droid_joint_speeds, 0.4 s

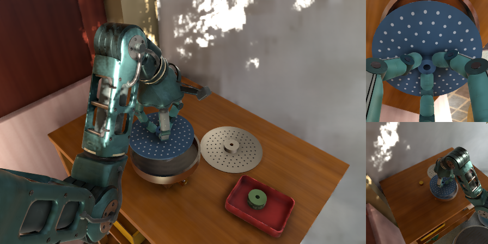R joints -20 23 122 -17 -108 -164, 475 113 138, 0 0 -100, -99 11 0, 18, tips 0 -17 151, 14 8 151, -16 9 151. Torso joints 659. Camera 152 -213 583, 57 46 -68, 64 -77 0

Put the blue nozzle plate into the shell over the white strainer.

[0.06, -0.06, 0.01, 0.05, 0.06, -0.02, 0.98, 0.000, 0.000, 0.000, 0.002, 0.000, 0.000, 0.000, 0.000, 0.000, 0.000]
